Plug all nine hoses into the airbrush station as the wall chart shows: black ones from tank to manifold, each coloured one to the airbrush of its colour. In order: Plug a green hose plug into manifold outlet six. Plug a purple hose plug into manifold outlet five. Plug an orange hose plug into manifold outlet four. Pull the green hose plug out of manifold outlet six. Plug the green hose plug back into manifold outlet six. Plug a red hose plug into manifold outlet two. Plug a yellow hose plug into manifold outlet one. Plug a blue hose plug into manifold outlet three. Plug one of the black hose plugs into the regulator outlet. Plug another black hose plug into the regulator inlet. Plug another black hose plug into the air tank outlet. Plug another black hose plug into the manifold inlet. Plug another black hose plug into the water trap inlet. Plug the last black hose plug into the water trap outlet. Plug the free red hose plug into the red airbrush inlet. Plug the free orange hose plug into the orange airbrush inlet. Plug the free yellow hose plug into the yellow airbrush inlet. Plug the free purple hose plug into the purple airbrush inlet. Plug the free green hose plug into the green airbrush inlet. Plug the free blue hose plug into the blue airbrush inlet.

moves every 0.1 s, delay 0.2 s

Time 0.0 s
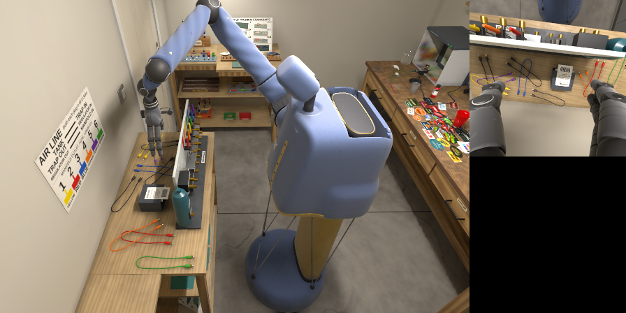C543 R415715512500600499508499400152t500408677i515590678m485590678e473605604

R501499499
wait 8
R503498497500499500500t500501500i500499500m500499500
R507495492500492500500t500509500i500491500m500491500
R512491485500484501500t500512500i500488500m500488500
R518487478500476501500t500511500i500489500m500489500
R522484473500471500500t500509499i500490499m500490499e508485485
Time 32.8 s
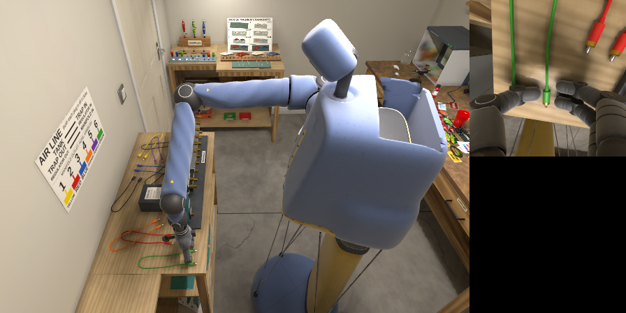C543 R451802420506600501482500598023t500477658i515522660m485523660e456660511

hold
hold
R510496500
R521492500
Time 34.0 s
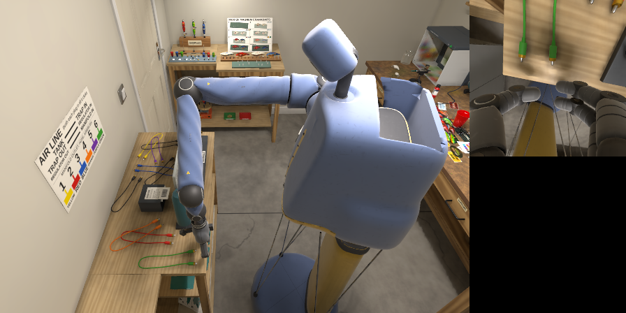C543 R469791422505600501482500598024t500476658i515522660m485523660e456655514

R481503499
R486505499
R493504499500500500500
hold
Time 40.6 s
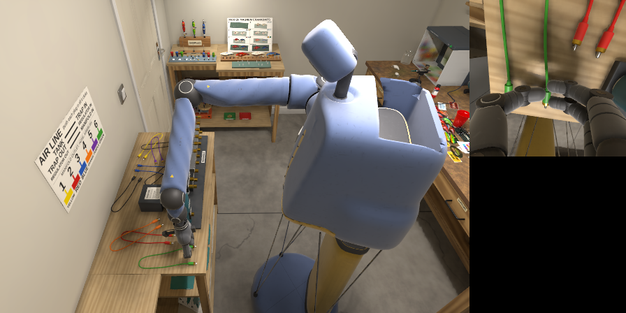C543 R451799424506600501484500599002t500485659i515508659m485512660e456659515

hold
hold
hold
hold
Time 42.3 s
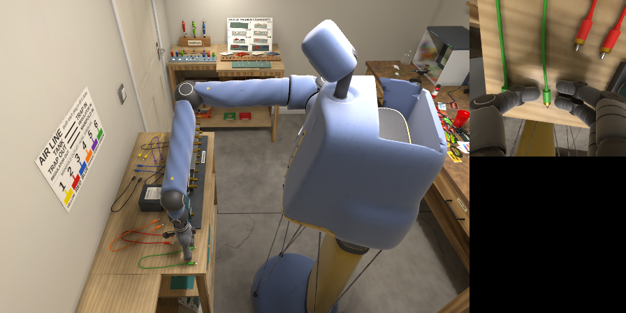C543 R451802424506600501484500599024t500476658i515522660m485522660e456660515

R500502497500492498500t500502499i500498499m500498499
R501501498t500505498i500495499m500496498
Rt500507497i500493498m500494498
Ri500494498
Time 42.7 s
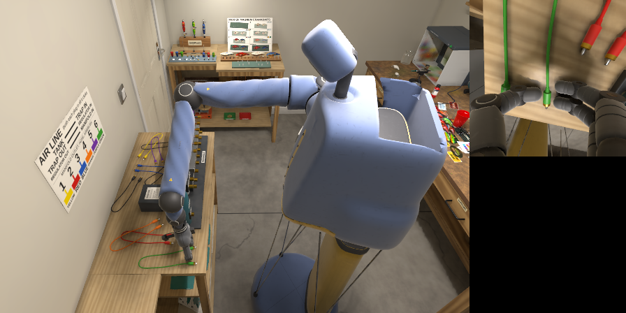C543 R451803424508600502475500597018t500479657i515520658m485520659e456660512

Rt500496502i500504502m500502502
Rt500493504i500506503m500505503
Rt500492504m500506503
Rt500497502i500505503m500502501
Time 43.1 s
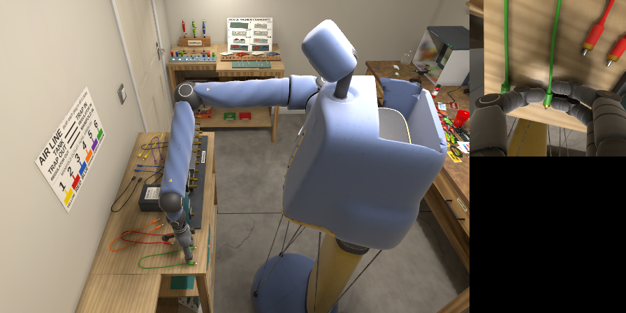C543 R451803424509600502474501597009t500484655i515515657m485516658e456660512

hold
Ri500504503
Ri500505503
hold
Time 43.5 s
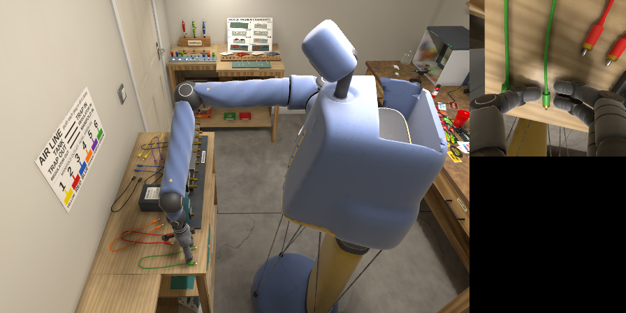C543 R451803423508600502474500597019t500478659i515519659m485521660e456660512

R501501500
R502502500i500505503
R502503500i500506503
hold
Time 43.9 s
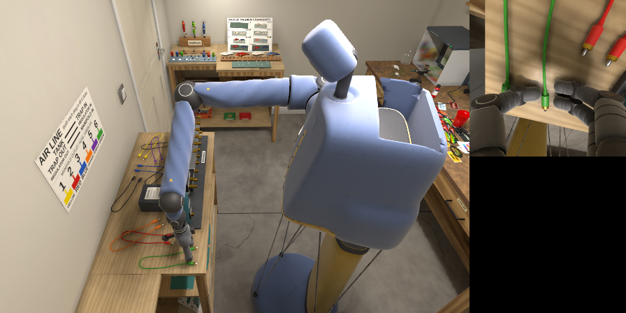C543 R451803423508600502474500597019t500478659i515519659m485521660e456660512

Rt500499500i500506504
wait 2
R503498501i500507505
R505495500
R506498500
R505502499t500501500
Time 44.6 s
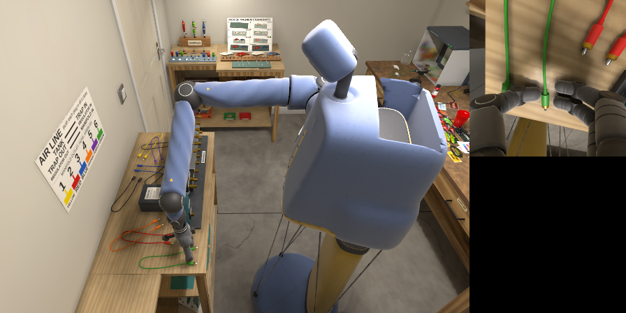C543 R451802424508600502474500597021t500477658i515522661m485521660e456659512

R504503499i500502501
Ri500501501
hold
R502502499500500499500i500500502
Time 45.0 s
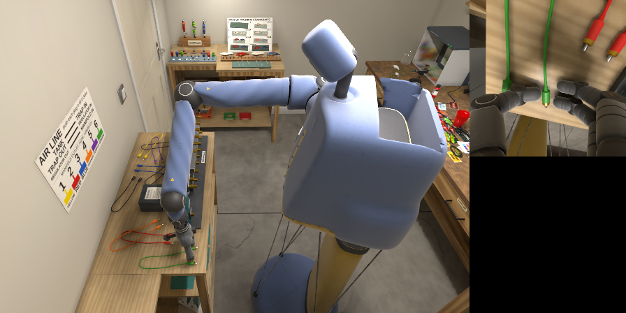C543 R452802424508600502474500597022t500478658i515524661m485521660e456659513

Ri500499502
hold
R501501499i500498501
R501500498
R501500498i500498501
hold
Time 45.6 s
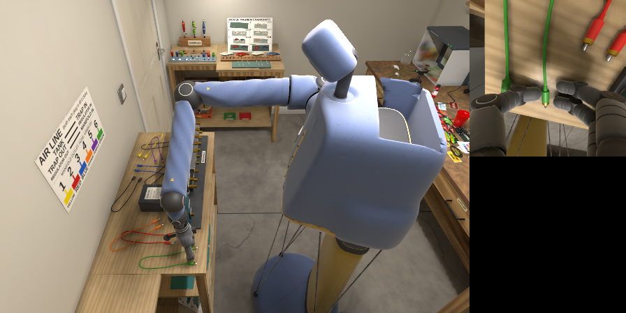C543 R452802424508600502474500597021t500478658i515523661m485521660e456659512

hold
Rt500504500i500494500m500495500
Ri500494499
Rt500504500i500494499m500495500
Rt500503500i500494499m500495499
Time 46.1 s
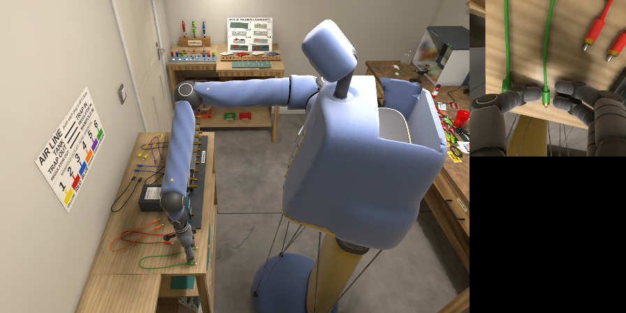C543 R452802424509600502474500597019t500479658i515520661m485520660e456659512

Rt500503500i500495500m500495500
Rt500498500i500495500m500498500
Ri500495500m500501500
Ri500495500
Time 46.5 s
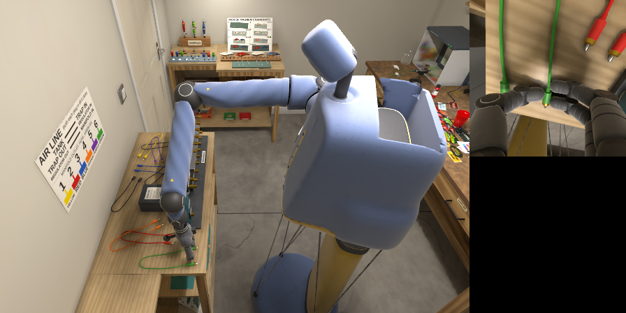C543 R452802423509600502474500597007t500483659i515512660m485513660e456660512

Ri500495500
Ri500495500
Ri500495500
Rt500508497i500495497m500495498
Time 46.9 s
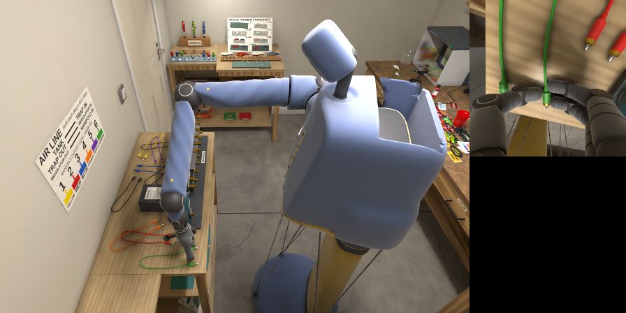C543 R452802423509600502474500597008t500480659i515507660m485515660e456660512

Rt500515492i500491493m500489494
Rt500519490i500488492m500486493
hold
Ri500486491m500487493
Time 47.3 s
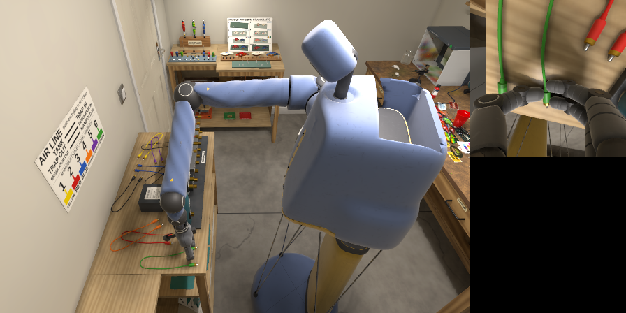C543 R452802423509600502474500597004t500483658i515506660m485513660e456660512

R501498500i500487492
R501495500t500513493i500489493m500489495
R500491499
R500489499
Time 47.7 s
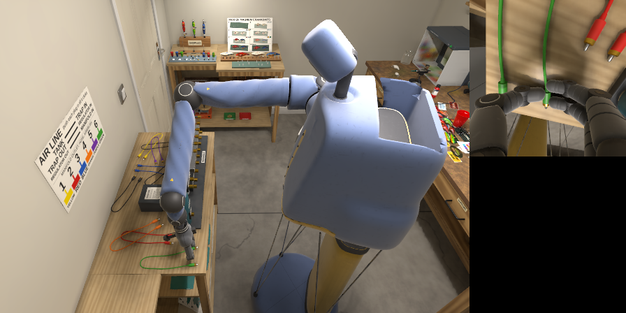C543 R452802424509600502474500597003t500484658i515506660m485513660e456659513

R501487499i500488493m500489494
R501484500
R500486500
hold
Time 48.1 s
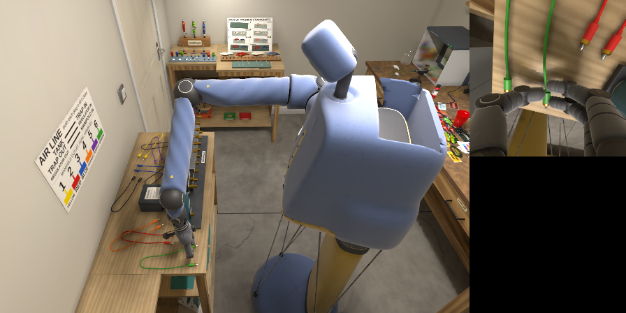C543 R452797423509600502474501597003t500484658i515506661m485512660e456657513

hold
hold
R501489499501500500500
R501478499501502500500
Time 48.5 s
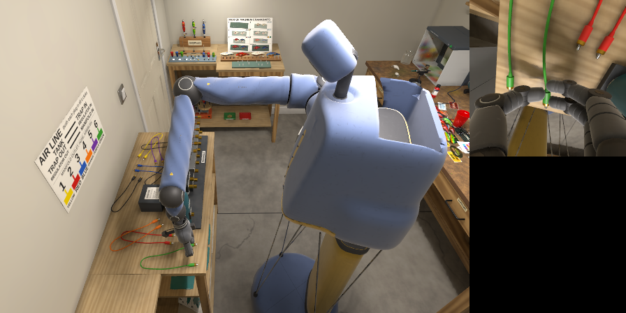C543 R452795423509600502474500597003t500484658i515506661m485512660e456654514

R502473495500510500500
R502474492500520500500t500514492i500487493m500488494
R502472488501531500500
R501468485501539500500t500516490i500486491m500487492
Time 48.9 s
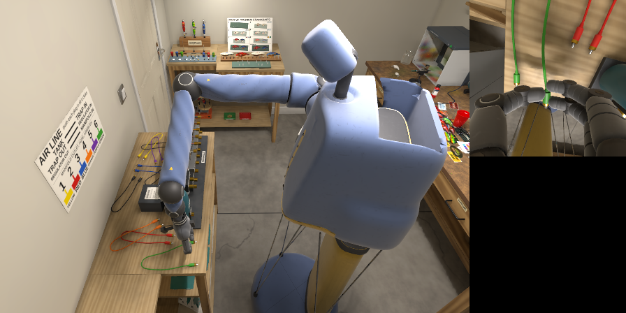C543 R453787422509600501484500599003t500484658i515506661m485512660e456650515

R500465483500542500500t500518489i500484490m500485491
R499464481500543500500t500519488e500497506
R498465481501543500500
R496465481501544500500i500483489m500484491
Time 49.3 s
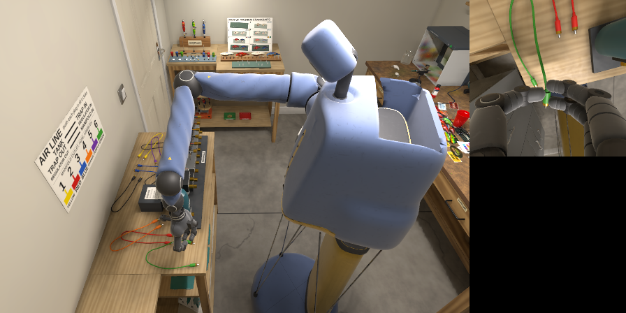C543 R453773416508600496539500592002t500484659i515506661m485512660e456650519

R495467482500543500500e500493499
R494466483500542500500e501477494
R494466485500542500500e501478494
R495467486500542500500e503471492
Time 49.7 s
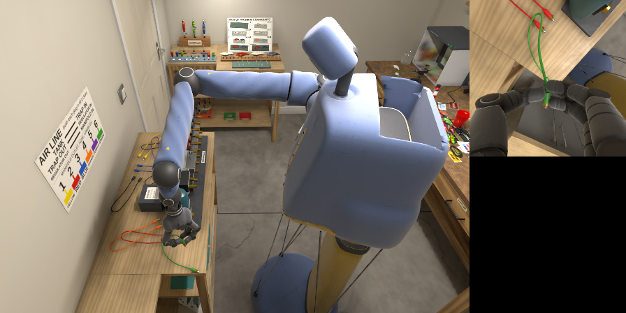C543 R451759409505600492586500551002t500484659i515506661m485512661e456648519

R493466489500542500500e503471493
R493466491500542500500t500520487e504469493
R492464494499543500500e505468497
R493465497499543501500e504477498
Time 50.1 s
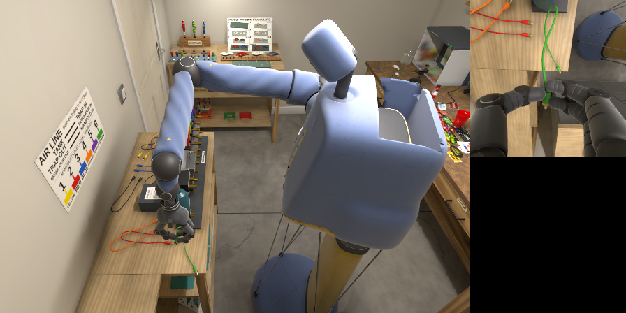C543 R448745403499600491600500492002t500484659i515505661m485512661e457635515

R493464499499543501500e503486500
R494463501499544501500
R495464503500544501500
R497464505500544501500
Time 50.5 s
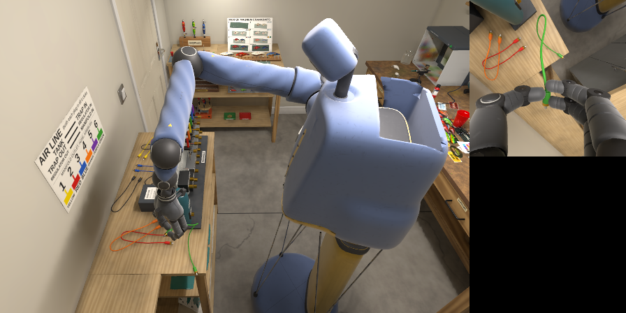C543 R444730402493599492576500435002t500485659i515505661m485512661e459625514

R498466505500541501500e508469494
R500469506500536501500e515448491
R501468505501526501500e521437489
R502466501501515501500e524439490
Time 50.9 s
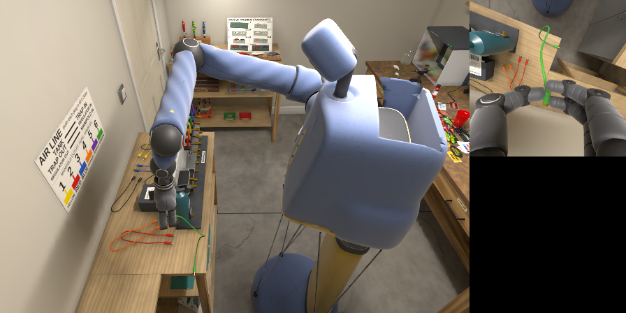C543 R442716405488599497524500403002t500485659i515505661m485512661e461617513

R501467499500507501500e524447492
R501469499t500519488e523455494
R500475500t500518489i500485491m500485492e520464496
R500481500t500515491i500488492m500488493e515475497
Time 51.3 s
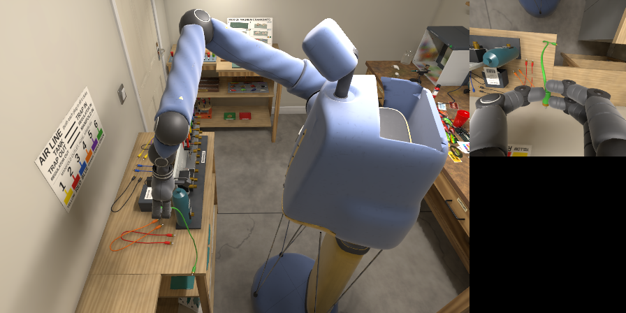C543 R443702405485599500503500400002t500485659i515505661m485512661e471591509

R501484499500500501500
R501485499i500487492
R501484499
R501484500
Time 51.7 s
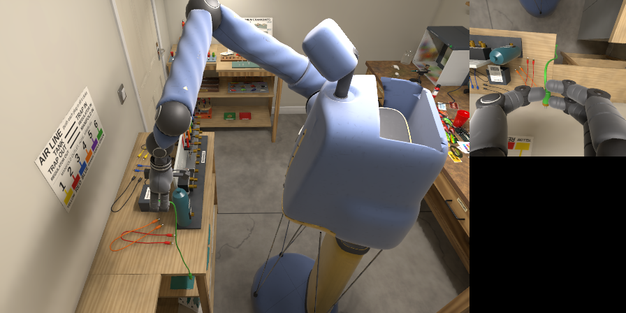C543 R443694405485599500503501400002t500485659i515506661m485512661e478579507

R501482500
R501480499500500501500
R501475499
R501469499500500501500e516478500
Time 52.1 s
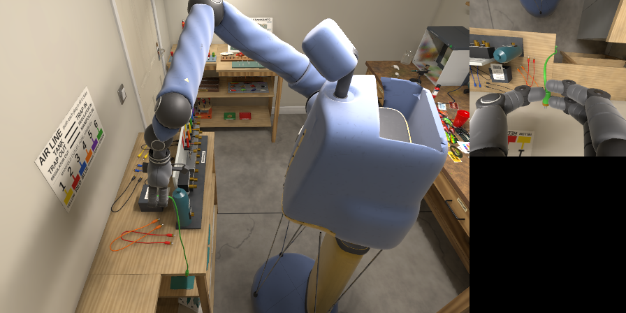C543 R443687406484599500503500400002t500485659i515506661m485512661e480576508

R501469499e523469496
R502475499e520475496
R502486499
R501494499
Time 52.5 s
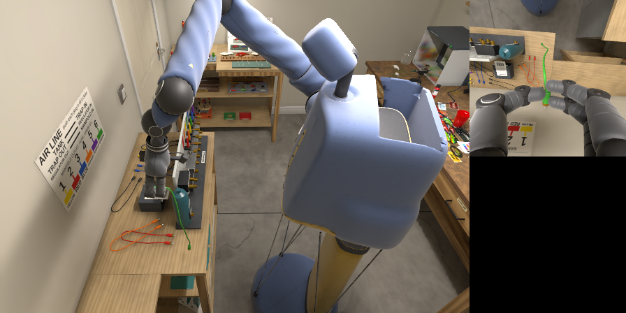C543 R443676405483599500503500400002t500485659i515506661m485512661e487566508

hold
R500500500500500501500
hold
hold
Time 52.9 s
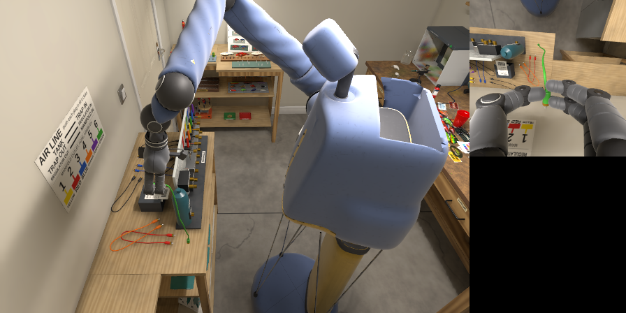C543 R443673405483599500503500400002t500485659i515506661m485512661e490563507

hold
hold
R501499499
hold
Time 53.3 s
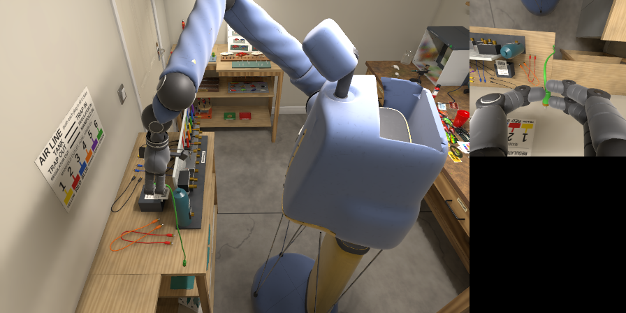C543 R443673405482598500503500400002t500485659i515506661m485512661e490563507

hold
hold
hold
hold
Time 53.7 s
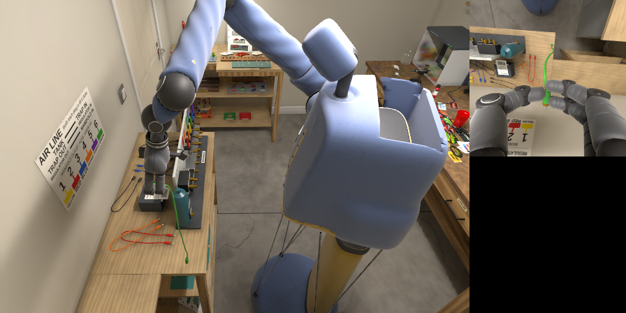C543 R443673405483598500503500400002t500485659i515506661m485512661e490563507

hold
R507499501
R514499504
R523498507
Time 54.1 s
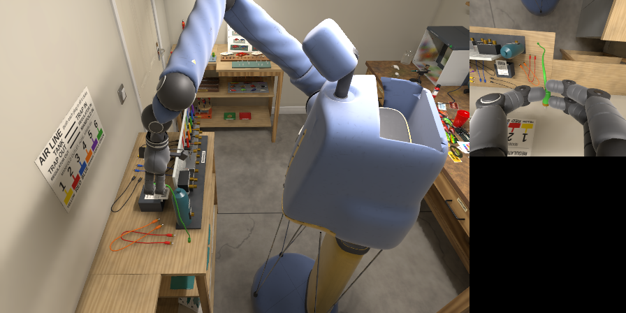C543 R443673405482598500503500400002t500485659i515506661m485512661e490563507

R530498510
R534498514
R535499519500500499500t500517490i500486491m500486492e506495525
R535499527t500518488i500484490m500485491e508495532
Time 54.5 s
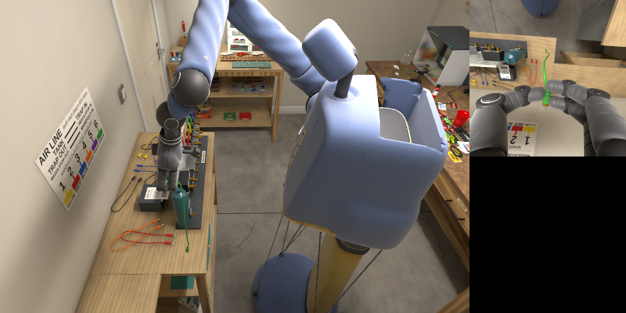C543 R453673409482598500503500400002t500485659i515506661m485512661e491562512

R535500534t500520487i500483489m500483490e508496538
R535500542500500498500e509499545
R535500547e512500550
R536501553e516501554
